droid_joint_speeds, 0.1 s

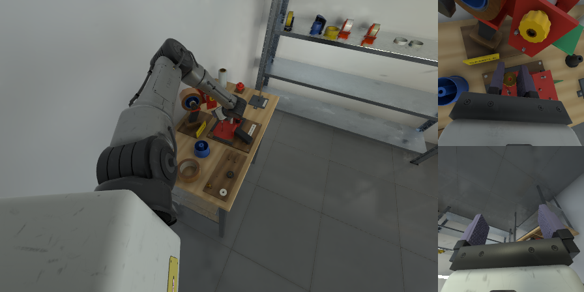R joints 101 34 -94 86 -81 86 -47, 596 -165 423, 7 9 -99, -98 -16 -8, 94. L joints 15 91 -62 88 55 -79 -35, 203 752 139, -46 58 -67, 78 62 0, 26. Torso joints 503. Base. Head 86 54. Camera 165 73 792, 4 58 -81, 100 -7 0

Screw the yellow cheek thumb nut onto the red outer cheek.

[0.00, 0.00, 0.00, 0.00, 0.00, 0.00, 0.00, 0.00, 0.30, -0.42, 0.25, -0.89, 0.05, -0.31, -0.48, 1.00, 0.000, 0.000, 0.000, 0.00, 0.00, 0.00]
